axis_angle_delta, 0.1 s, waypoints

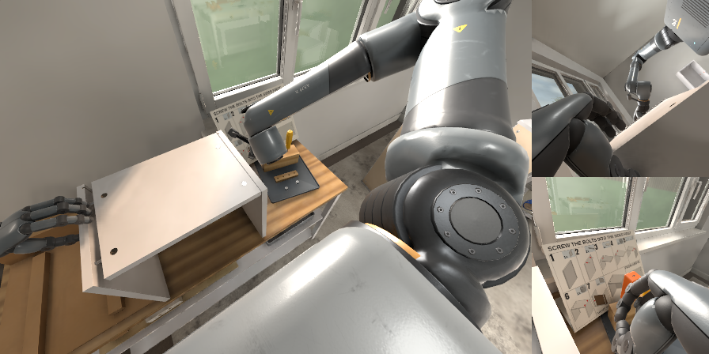R 520 -247 1048, 39 25 -89, 54 -84 1, 0, tips 17 40 107, 24 51 109, 6 44 69, -13 41 61. L 474 227 1108, 0 -76 -65, 0 65 -76, 56, tips 17 -10 124, 27 -83 124, 6 -83 125, -16 -84 121. Base. Head -33 54. Camera 112 -40 1519, 50 -32 -80, -54 -84 0

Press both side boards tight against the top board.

right position: -0.1 0.3 -0.2; thumb: 0.0 0.2 -0.1; index: 0.0 -0.1 -0.1; middle: 0.0 0.0 0.1; ring: 0.0 0.0 0.0
left position: 0.0 -0.1 -0.2; rotation: -0.16 -0.94 0.32 0.2; gripper: 5.6; thumb: 0.0 0.0 0.0; index: 0.0 0.1 0.0; middle: 0.0 0.0 0.0; ring: 0.0 -0.1 0.0
base: 0.0 0.0 0.0
head: 0.5 -0.1
